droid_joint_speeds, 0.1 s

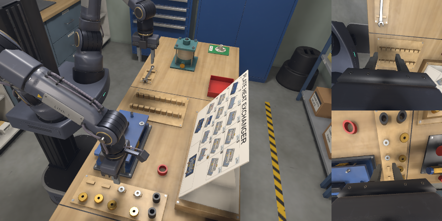R joints 34 26 19 94 -32 59 -2, 453 -391 102, 0 1 -100, 0 -100 -1, 31. L joints -41 12 -24 111 -16 65 115, 371 155 202, 0 0 -100, 100 0 0, 50. Torso joints 482. Base. Camera 668 -753 756, -15 72 -67, 97 24 4

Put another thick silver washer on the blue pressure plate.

[0.03, 0.18, -0.09, 0.05, -0.10, -0.25, 0.04, 0.72, 0.00, 0.00, 0.00, 0.00, 0.00, 0.00, 0.01, 0.55, 0.000, 0.000, 0.000, 0.00]
